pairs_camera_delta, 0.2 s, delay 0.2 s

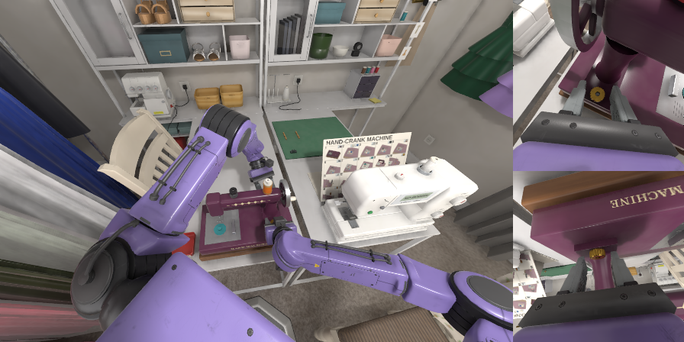R 66 188 635, -9 -6 99, -99 11 -9, 45. L 48 101 716, 31 95 9, -90 32 -29, 45. Base. Camera 719, 0 -68 -74

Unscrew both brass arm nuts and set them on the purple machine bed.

R: position x=-2 y=+2 z=+5 rotation rx=+1.0 ry=+38.5 rz=+41.2 grip=-8 | L: position x=+1 y=+2 z=+2 rotation rx=+0.0 ry=+37.4 rz=+41.1 grip=-8 | base forward=+0 left=+0 turn_left=+0.0
